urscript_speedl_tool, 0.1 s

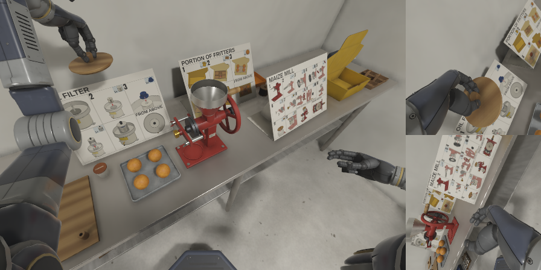R 447 497 309, -99 8 14, 16 53 84, 42, tips 15 18 124, 24 75 125, 6 76 125, -10 40 66, -21 39 59. L -348 246 522, 0 100 0, -2 0 -100, 14, tips 15 -30 124, 25 -59 125, 7 -61 125, -10 -43 56, -22 -42 51. Base. Head 0 50. Camera 1478, 0 77 64, 100 0 0

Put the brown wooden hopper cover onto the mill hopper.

speedl(in_tool([-0.001, 0.001, -0.003, 0.00, 0.00, 0.00]), a=5) # right
rq_move(142) # right
set_thumb([0.000, 0.000, 0.000]) # right
set_index([0.000, 0.000, 0.000]) # right
set_middle([0.000, 0.000, 0.000]) # right
set_ring([0.000, 0.000, 0.000]) # right
set_little([0.000, 0.000, 0.000]) # right
speedl(in_tool([0.224, -0.064, -0.007, -0.03, -0.01, 0.16]), a=5) # left
rq_move(254) # left
set_thumb([0.000, 0.000, 0.000]) # left
set_index([0.000, 0.000, 0.000]) # left
set_middle([0.000, 0.000, 0.000]) # left
set_ring([0.000, 0.000, 0.000]) # left
set_little([0.000, 0.000, 0.000]) # left
set_base([0.000, 0.000, 0.00])
set_head([0.00, 0.00])
